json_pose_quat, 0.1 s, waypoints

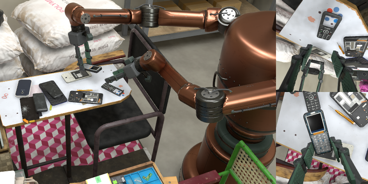R 729 -466 81, -13 18 -97, 82 58 0, 46. L 635 -332 81, 42 -59 -69, 82 58 0, 56. Camera 1178 868 1116, -38 -66 -65, -90 41 11
{"right": {"position": [0.729, -0.466, 0.081], "rotation": [0.101, -0.457, -0.882, -0.052], "gripper": 0.046}, "left": {"position": [0.635, -0.332, 0.081], "rotation": [0.349, 0.423, 0.816, -0.182], "gripper": 0.056}}

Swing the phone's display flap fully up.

{"right": {"rotation": [0.100, -0.455, -0.883, -0.051], "gripper": 0.037}, "left": {"position": [0.659, -0.365, 0.122], "rotation": [0.395, 0.416, 0.792, -0.209], "gripper": 0.015}}
